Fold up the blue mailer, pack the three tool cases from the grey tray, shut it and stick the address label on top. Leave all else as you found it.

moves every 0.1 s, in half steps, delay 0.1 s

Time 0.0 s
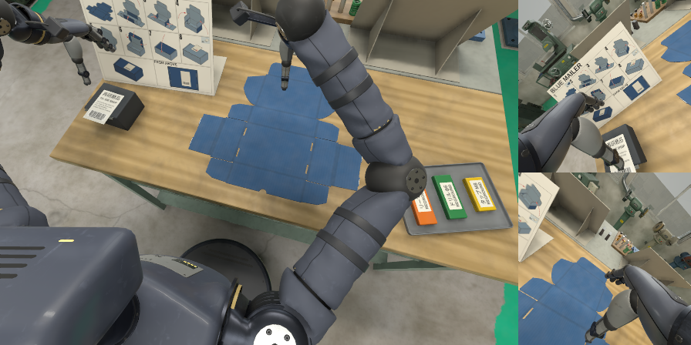C567 R518608366500600500524500597096t515488623i521606624m504606625r487607622l472604602e560599290 L396613374500600500476500403096t515512623i521394624m504394625r487393622l472396602e337610312

hold
E490502
E465506
E436510
E417513
E420512
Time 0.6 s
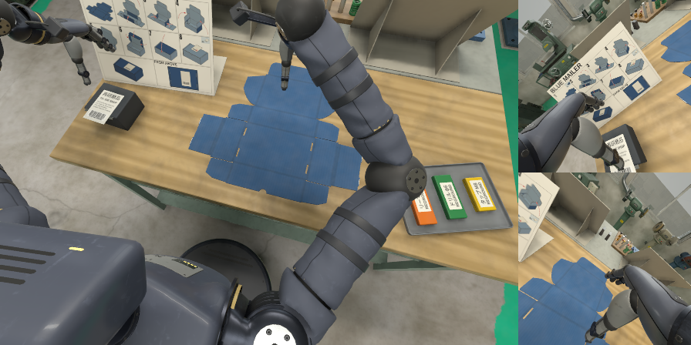C567 R518608366500600500524500597096t515488623i521606624m504606625r487607622l472604602e560599290 L396613374500600500476500403096t515512623i521394624m504394625r487393622l472396602e337610312

E443509
hold
hold
hold
hold
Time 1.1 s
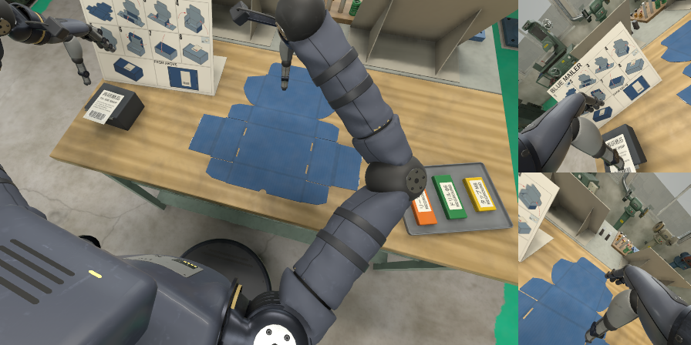C567 R518608366500600500524500597096t515488623i521606624m504606625r487607622l472604602e560599290 L396613374500600500476500403096t515512623i521394624m504394625r487393622l472396602e337610312

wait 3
B500500504
B500500513
B500500524
L496500500 B500500535
R496500500 B500500544
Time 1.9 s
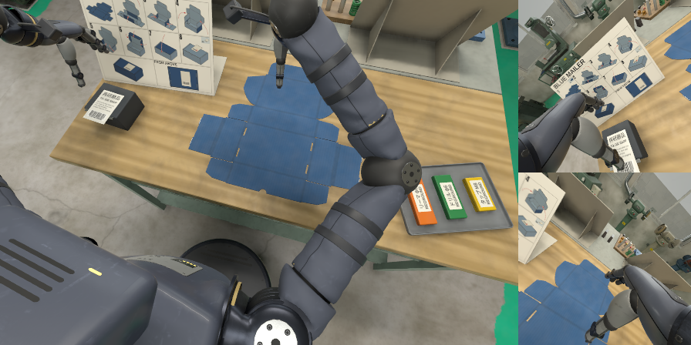C567 R513608368500600500521500598096t515488623i521606624m504606625r487607622l472604602e557599294 L391613372500600500479500402096t515512623i521394624m504394625r487393622l472396602e333610308

R496500499 B500500552
L497500499 B500500560
R498498501 B500500566
B500500571
L500500498 B500500574
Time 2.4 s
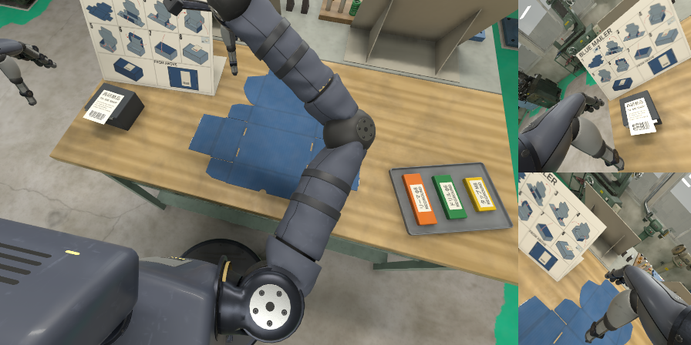C567 R476608380500600500497500600096t515488623i521606624m504606625r487607622l472604602e535599321 L357613355500600500503500400096t515512623i521394624m504394625r487393622l472396602e315610275

B500500577
L500498498 B500500577
B500500576
B500500574
B500500570
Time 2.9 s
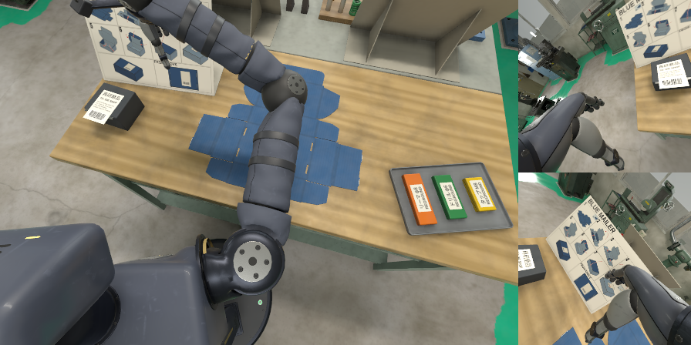C567 R430608382500600500468500595096t515488623i521606624m504606625r487607622l472604602e503599342 L323613322500600500532500405096t515512623i521394624m504394625r487393622l472396602e307610234

B500500564
L502500500 B500500558
B500500550
B500500541
R504500501 B500500531
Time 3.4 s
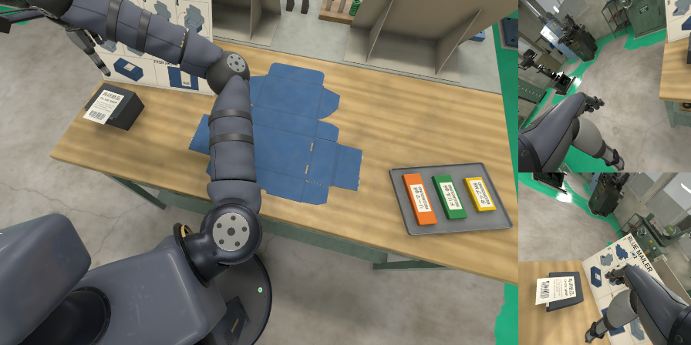C567 R397608374500600500449500586096t515488623i521606624m504606625r487607622l472604602e481599351 L306613294500600500551500414096t515512623i521394624m504394625r487393622l472396602e308610208

L503500503 B500500521
B500500510
R504500502 L503498504 B495500503
B483500500
B469500499
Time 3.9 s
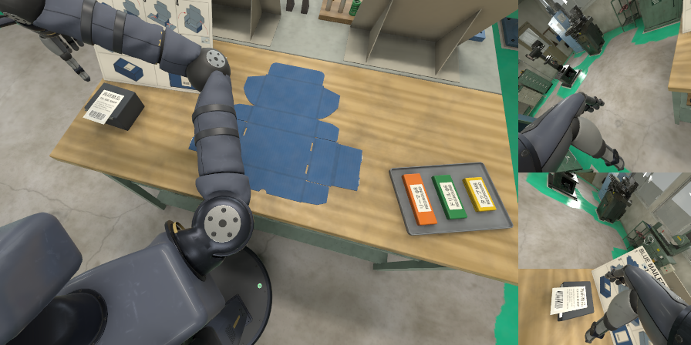C567 R387608370500600500443500582096t515488623i521606624m504606625r487607622l472604602e473599352 L302613284500600500557500418096t515512623i521394624m504394625r487393622l472396602e310610198

L507494490 B456500499
B448500500
B446500500
B449500500
B458500500
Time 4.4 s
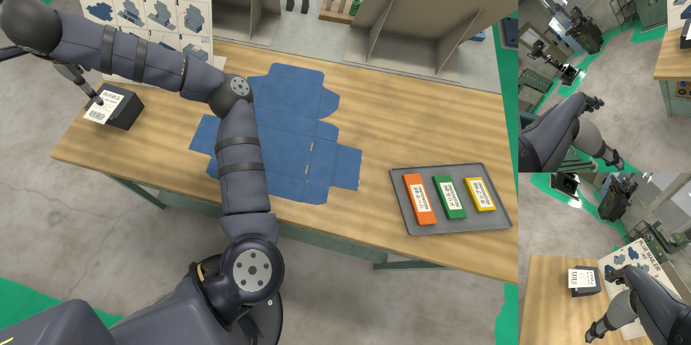C567 R404607347500600500443500582096t515488623i521606624m504606625r487607622l472604602e490599328 L318612261500600500557500418096t515512623i521394624m504394625r487393622l472396602e327610174

B471500500
B486500500
B497500496
B501500488
B501500477
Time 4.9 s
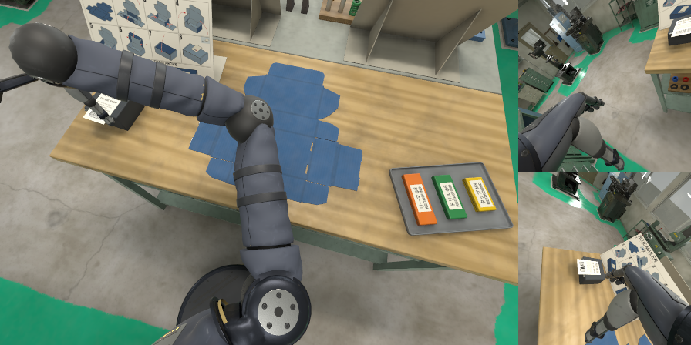C567 R410607339500600500443500582096t515488623i521606624m504606625r487607622l472604602e495599321 L324612253500600500557500418096t515512623i521394624m504394625r487393622l472396602e331610168

R505498498 L504498500 B500500466
R507498499 B500500456
L503498503 B500500448
R501502503 B500500442
B500500435
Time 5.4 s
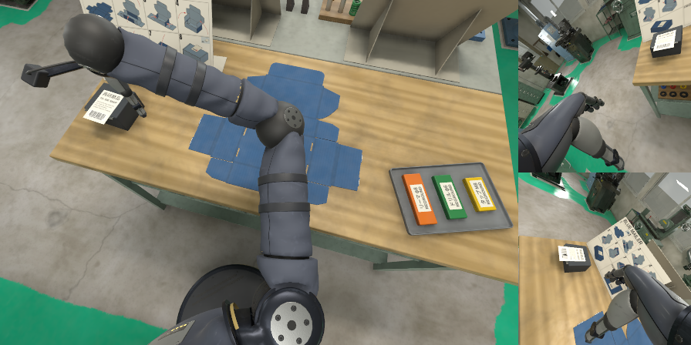C567 R431608346500600500455500589096t515488623i521606624m504606625r487607622l472604602e512599316 L334612274500600500545500411096t515512623i521394624m504394625r487393622l472396602e329610188

R502498499 B500500430
R504498499 L504498499 B500500426
B500500424
B500500422
L500500500 B500500423
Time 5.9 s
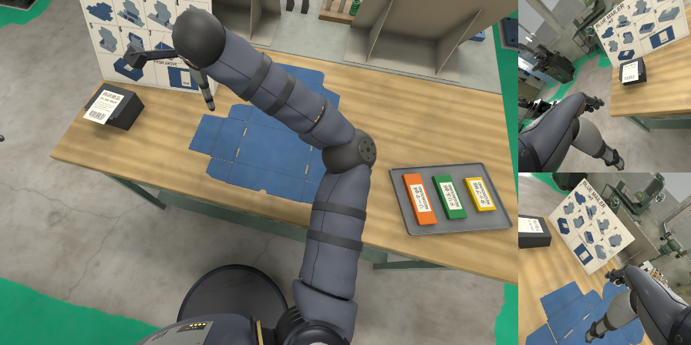C567 R479608351500600500484500599096t515488623i521606624m504606625r487607622l472604602e551599295 L364613311500600500516500401096t515512623i521394624m504394625r487393622l472396602e335610235

B500500425
B500500428
B500500432
B500500439
R498500501 B500500446
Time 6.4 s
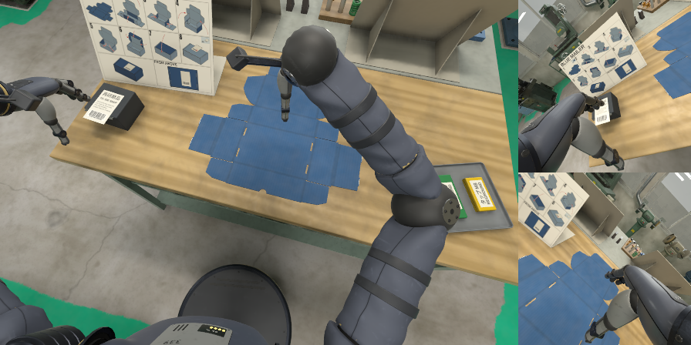C567 R519608343500600500510500600096t515488623i521606624m504606625r487607622l472604602e571599275 L397613334500600500491500400096t515512623i521394624m504394625r487393622l472396602e347610264

L497500499 B500500454
B500500463
L497500499 B500500472
B500500482
R496498500 L495500498
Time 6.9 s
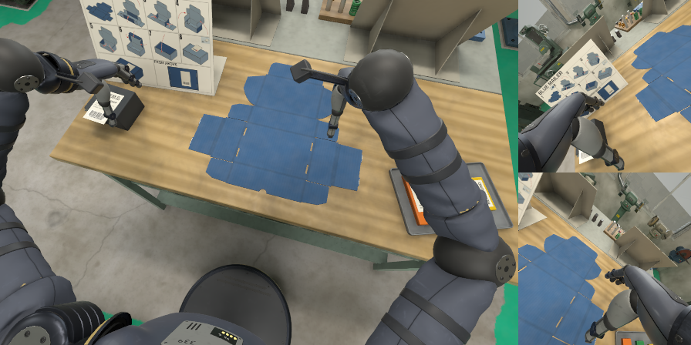C567 R544608333500600500527500596096t515488623i521606624m504606625r487607622l472604602e584599255 L422613344500600500473500404096t515512623i521394624m504394625r487393622l472396602e361610285

hold
hold
R500500500
hold
hold
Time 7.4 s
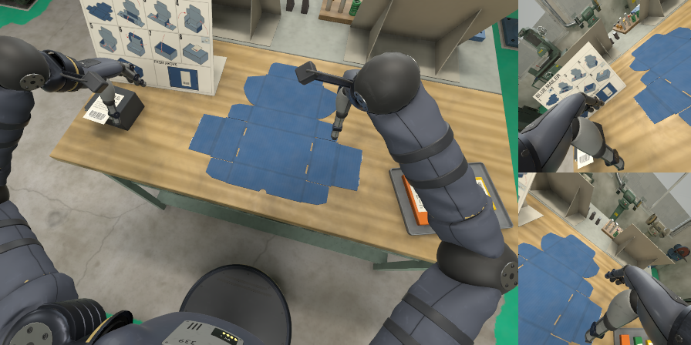C567 R543608332500600500527500596096t515488623i521606624m504606625r487607622l472604602e583599255 L422613344500600500473500404096t515512623i521394624m504394625r487393622l472396602e361611284

R500500500
hold
hold
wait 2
R496500502502500504500
R486502504502500510500
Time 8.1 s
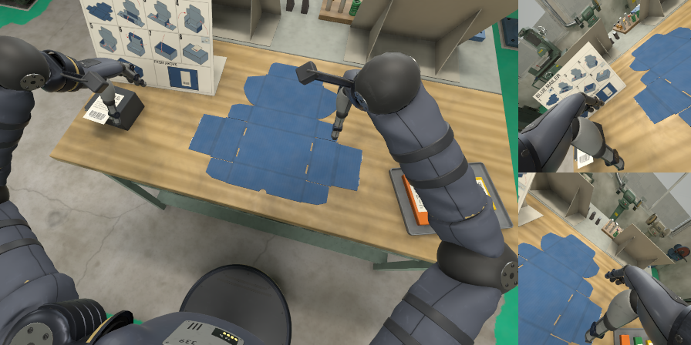C567 R544608332500600500527500596096t515488623i521606624m504606625r487607622l472604602e583599256 L422613344500600500473500404096t515512623i521394624m504394625r487393622l472396602e361611284

R477506507502502519500e502506499
R468506511505502529500e504506498
R461504512505502538500e507516497
R453502513504504545500e504520500
R444496513503508554500e507520497
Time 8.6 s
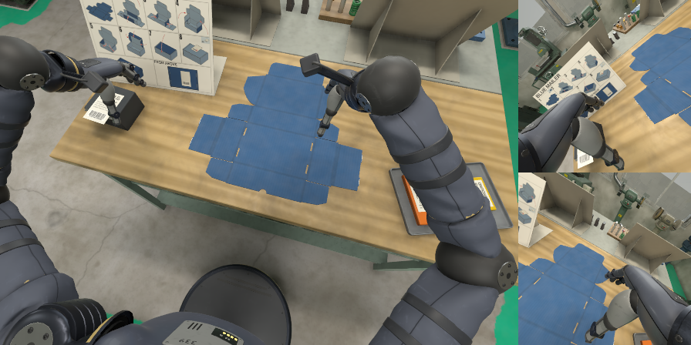C567 R534609335474597504528504596096t515488623i521606624m504606625r487607622l472604602e584603255 L422613344500600500473500404096t515512623i521394624m504394625r487393622l472396602e361610284

R438490514501508564500e507520497
R437480512499510572500e507526497
R439468511494514580500e507532497
R444454509489516589500e510532493
R456440510484516596500e510532493
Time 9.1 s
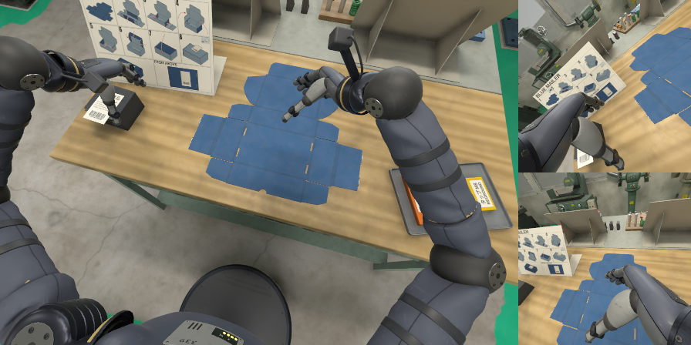C567 R516603339425566508530522593096t515488623i521606624m504606625r487607622l472604602e586608255 L422613344500600500473500404096t515512623i521394624m504394625r487393622l472396602e361611284

R472430511476518604500e511538490
R492422515471518611500e512538488
R518418518465516616500e510538489
R544416523457514620500e509540487
R571426528455512623500e507540488
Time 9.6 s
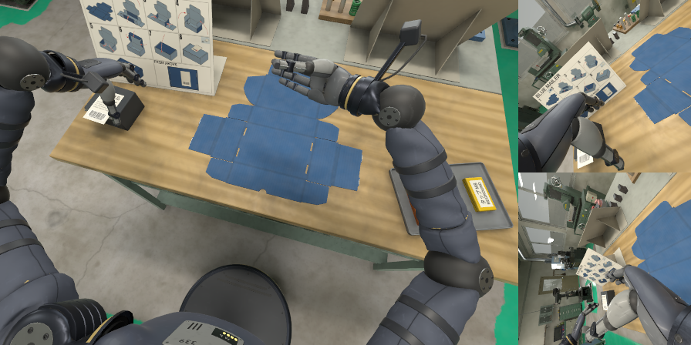C567 R512577344409465522493565576096t515488623i521606624m504606625r487607622l472604602e589619252 L422613345500600500473500404096t515512623i521394624m504394625r487393622l472396602e361611284

R580444533450506628500e504542489
R582470538445498632500e499538494
R589494542444494633500
R595512541445494630500
R596528539449496626500
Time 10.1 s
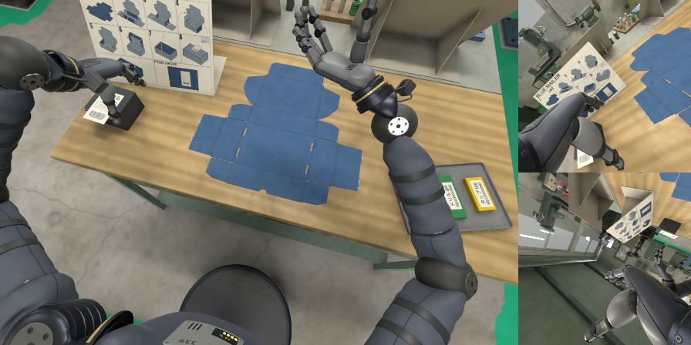C567 R539566356495419559419538545096t515488623i521606624m504606625r487607622l472604602e589629250 L422613345500600500473500404096t515512623i521394624m504394625r487393622l472396602e361610284

R592548536452498622500
R583572531452498618500
R570594526452500614500e499520494
R557608517454506608500e498516496
R542614509456510603500e498516496
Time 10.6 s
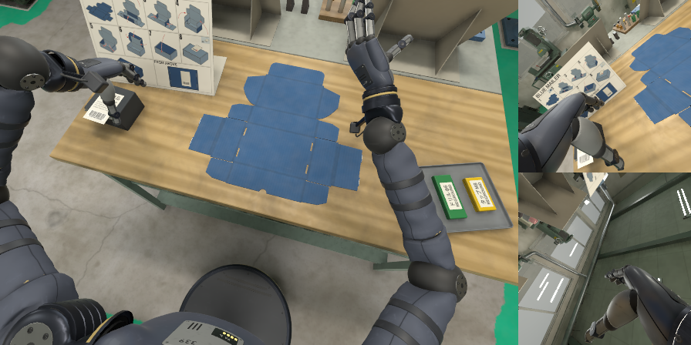C567 R562584365552480583418463543096t515488623i521606624m504606625r487607622l472604602e589633248 L422613344500600500473500404096t515512623i521394624m504394625r487393622l472396602e361610284

R528618498457512596500e498514496
R515618489457512587500e500512496
R504612480458514580500e498512496
R494602474460516570500e498510496
R488590470464518559500e497508499
